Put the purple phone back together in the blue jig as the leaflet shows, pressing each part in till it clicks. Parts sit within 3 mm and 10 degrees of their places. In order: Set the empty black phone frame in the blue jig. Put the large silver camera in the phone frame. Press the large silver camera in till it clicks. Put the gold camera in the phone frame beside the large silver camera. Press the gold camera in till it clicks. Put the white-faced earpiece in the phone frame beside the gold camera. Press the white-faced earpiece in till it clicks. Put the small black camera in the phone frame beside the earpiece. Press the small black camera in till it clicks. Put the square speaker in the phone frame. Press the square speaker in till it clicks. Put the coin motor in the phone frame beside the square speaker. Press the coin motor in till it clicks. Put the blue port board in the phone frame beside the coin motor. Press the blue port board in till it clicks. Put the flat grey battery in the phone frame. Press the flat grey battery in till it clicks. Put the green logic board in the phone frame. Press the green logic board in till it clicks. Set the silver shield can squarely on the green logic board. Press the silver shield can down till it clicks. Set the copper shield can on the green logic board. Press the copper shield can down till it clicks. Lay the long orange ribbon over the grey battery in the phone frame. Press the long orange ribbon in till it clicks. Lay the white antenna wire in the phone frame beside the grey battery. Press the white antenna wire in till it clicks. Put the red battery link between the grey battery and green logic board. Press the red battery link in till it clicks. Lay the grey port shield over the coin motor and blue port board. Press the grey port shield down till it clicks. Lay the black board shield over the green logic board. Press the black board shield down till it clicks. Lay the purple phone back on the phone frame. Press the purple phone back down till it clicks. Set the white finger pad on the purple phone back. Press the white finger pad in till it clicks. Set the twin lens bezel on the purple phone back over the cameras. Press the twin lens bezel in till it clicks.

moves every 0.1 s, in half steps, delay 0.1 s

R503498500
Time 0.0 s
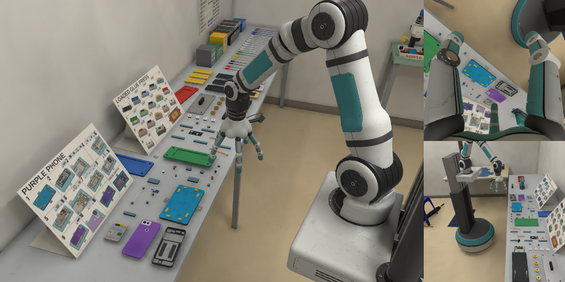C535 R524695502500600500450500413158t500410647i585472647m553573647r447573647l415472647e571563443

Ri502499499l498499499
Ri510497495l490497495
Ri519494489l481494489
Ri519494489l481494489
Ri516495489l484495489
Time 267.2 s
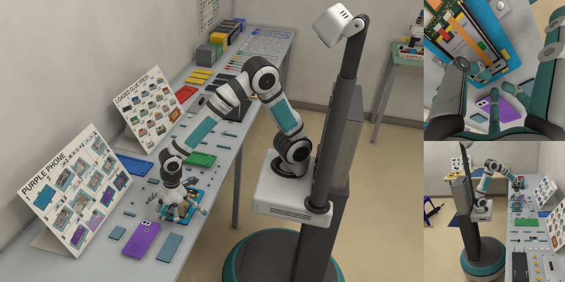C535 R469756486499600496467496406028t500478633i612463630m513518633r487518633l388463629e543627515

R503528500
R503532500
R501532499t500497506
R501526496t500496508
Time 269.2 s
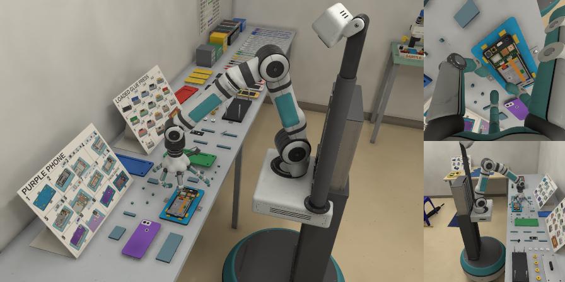C535 R471744520500600498469498405043t500471633i612463630m517524633r483524633l388463629e553621527

R512496635503498500500
R512498635503498500500
R512498635503498500500
R512498635503498500500
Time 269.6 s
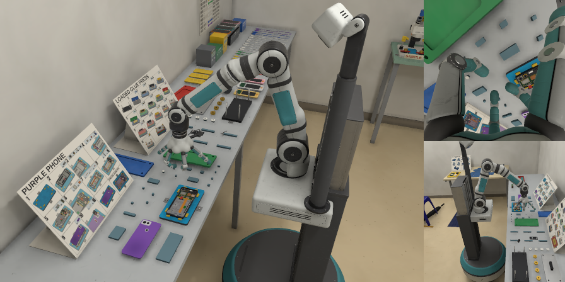C535 R473743550500600499470499405043t500471633i612463630m517524633r483524633l388463629e554621534

R511500637503498500500
R511500637503498500500
R512500635
R512502635503498500500
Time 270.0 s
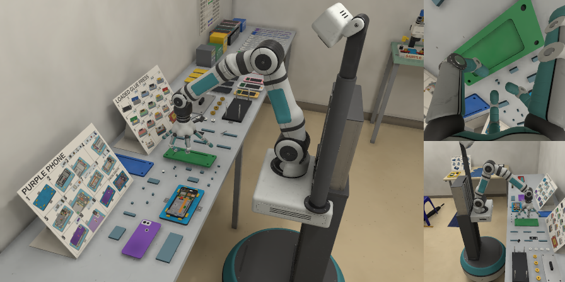C535 R475743579500600499472499404043t500471633i612463630m517524633r483524633l388463629e552623543

R509504635
R509506635500498500500
R511508634500498500500
R512514627501498501500
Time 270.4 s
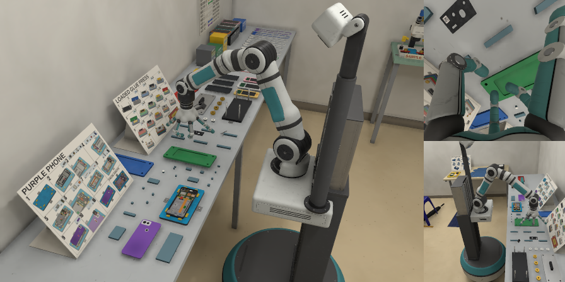C535 R477744608500600499473499404043t500471633i612463630m517524633r483524633l388463629e547628555

R509520611503498500500
R507524585503498500500
R504528555
R503522527
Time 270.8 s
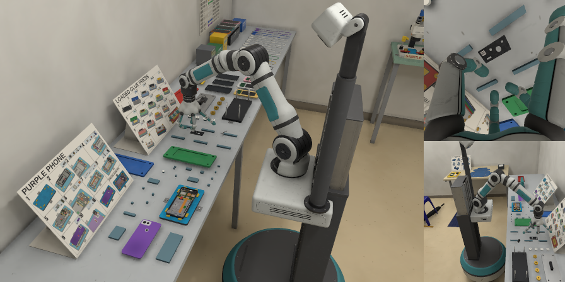C535 R478749630500600499475499403043t500471633i612463630m517524633r483524633l388463629e542635568

R500510508
hold
R501498499
hold
hold
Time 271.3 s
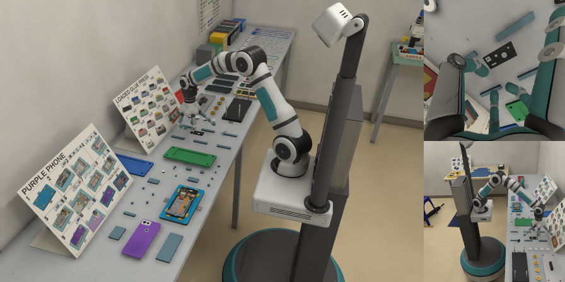C535 R478751633500600500475500403043t500471633i612463630m517524633r483524633l388463629e541638570

hold
R500498497
hold
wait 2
R516508506
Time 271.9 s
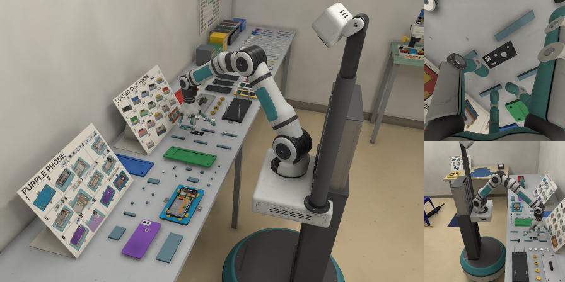C535 R478751632500600500475500403043t500471633i612463630m517524633r483524633l388463629e541638570

R529522513
R530536511
R523542507
R516538506
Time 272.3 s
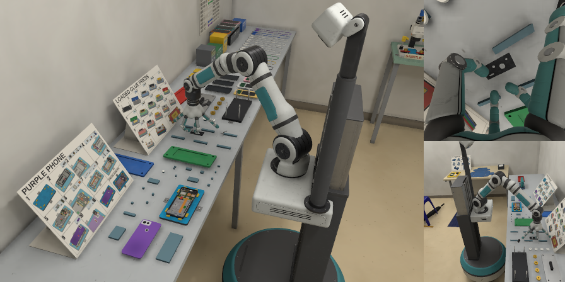C535 R483757635500600500475500403043t500471633i612463630m517524633r483524633l388463629e541638572

R510526504
R504512498
R501502499
hold
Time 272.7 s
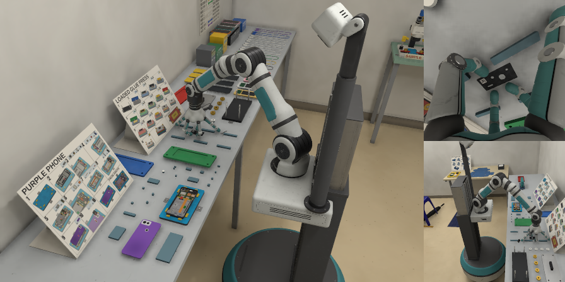C535 R484762635500600500475500403043t500471633i612463630m517524633r483524633l388463629e541640574

hold
R501500499
hold
R501500499
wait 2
Rt500505500m498497500r502497500
Rt500506500m497496500r503496500
Rt500506500
Rt500505500m497496500r503496500
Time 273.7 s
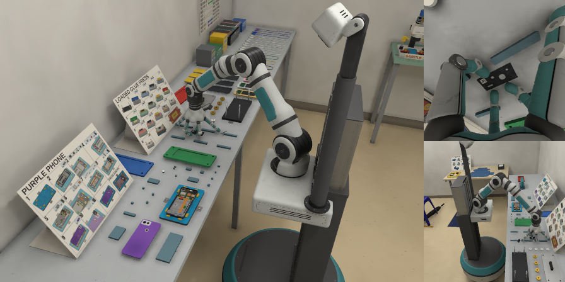C535 R484762635500600500475500403038t500474633i612463630m516522633r484522633l388463629e540640574

Rt500500499m499499499r501499499
Rt500502498i498501502m498497498r502498498l503501503
Rt500503498i495502505m498497498r502497498l506502505
Ri494502505
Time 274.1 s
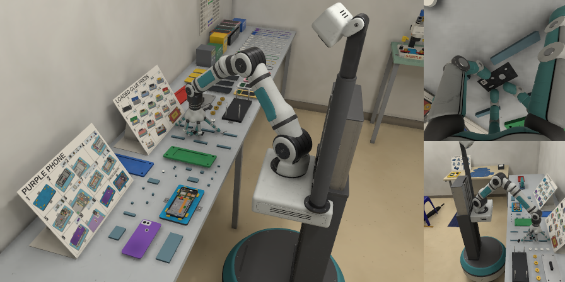C535 R484762635500600500475500403033t500476632i612463630m514520632r486520632l388463630e540640574

Ri494502505l506502505
Rl506502505
Ri494502505l506502505
R501496499
R501490499
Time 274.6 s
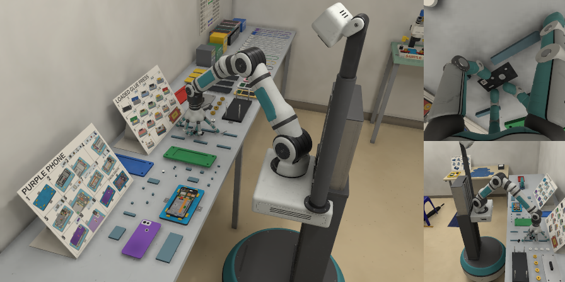C535 R484762635500600500475500403033t500476633i607465634m514520632r486520632l393465634e540640574

R501476490t500503498i498501502m500498499r500498499
R499456472
R497444441
R496444407
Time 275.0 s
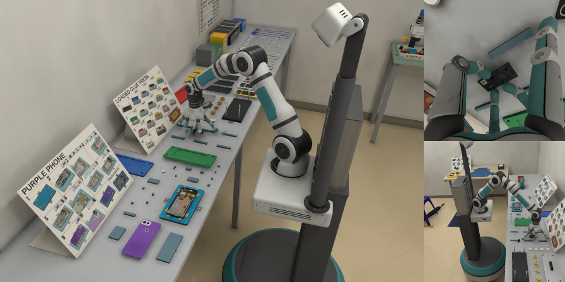C535 R484757633500600500475500403033t500476633i604466637m514520632r486520632l398467638e542637571

R493454386
R493468374
R494480367
R494488364
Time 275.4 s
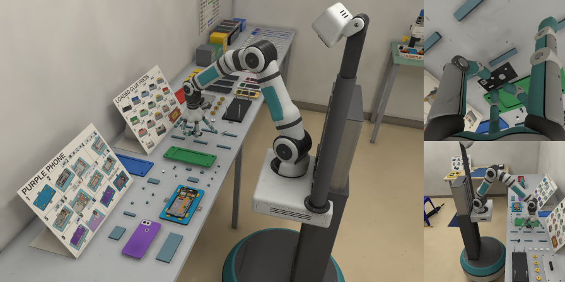C535 R483748610500600501475501403033t500476633i603467638m514520632r486520632l398467638e548627556

R492494366
R492498366
R492498366
R492498366
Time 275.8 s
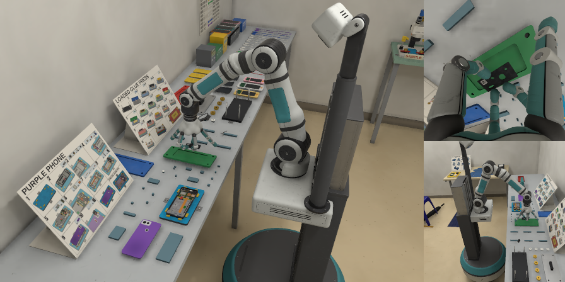C535 R481746580500600501474501403033t500476633i603467638m514520632r486520632l398467638e554622543

R492500366
R492500366
R491502367
R491506367
